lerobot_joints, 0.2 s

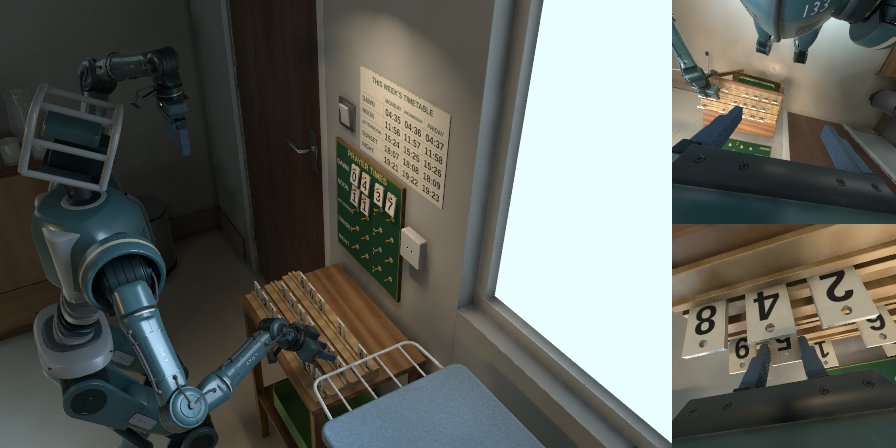R joints 1 49 -19 111 19 -53 39, 491 -334 742, 71 -2 -70, 4 100 0, 39. L joints 158 18 -104 86 -27 104 -112, 285 47 1265, 0 0 -100, 0 100 0, 110. Torso joints 330. Camera -59 -1370 1930, 41 73 -55, 86 -50 -2
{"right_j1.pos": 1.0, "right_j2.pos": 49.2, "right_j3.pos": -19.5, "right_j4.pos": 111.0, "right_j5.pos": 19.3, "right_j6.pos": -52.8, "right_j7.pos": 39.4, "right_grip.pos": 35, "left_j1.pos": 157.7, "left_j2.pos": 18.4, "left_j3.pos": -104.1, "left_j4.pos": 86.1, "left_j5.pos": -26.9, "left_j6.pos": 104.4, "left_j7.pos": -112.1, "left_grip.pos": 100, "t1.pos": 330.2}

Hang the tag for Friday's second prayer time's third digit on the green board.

{"right_j1.pos": 1.5, "right_j2.pos": 50.3, "right_j3.pos": -18.8, "right_j4.pos": 112.9, "right_j5.pos": 20.7, "right_j6.pos": -54.7, "right_j7.pos": 39.5, "right_grip.pos": 27, "left_j1.pos": 157.7, "left_j2.pos": 18.4, "left_j3.pos": -104.1, "left_j4.pos": 86.1, "left_j5.pos": -26.9, "left_j6.pos": 104.4, "left_j7.pos": -112.1, "left_grip.pos": 100, "t1.pos": 330.2}
